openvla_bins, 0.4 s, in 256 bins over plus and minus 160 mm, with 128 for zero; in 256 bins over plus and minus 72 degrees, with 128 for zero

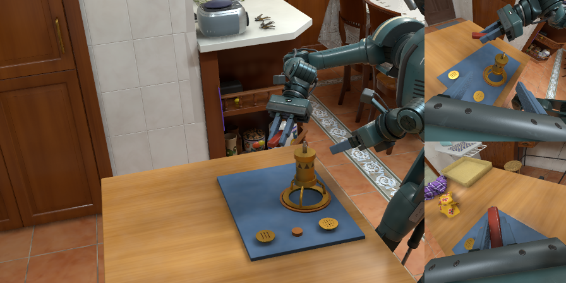R 169 -4 1450, -38 86 -34, -85 -18 50, 21. L 328 1 1339, -47 26 84, 77 -35 53, 90. Base. Camera 1705, -9 -89 -45

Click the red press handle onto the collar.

176 113 150 130 140 134 1 128 128 128 128 128 128 208 128 128 128
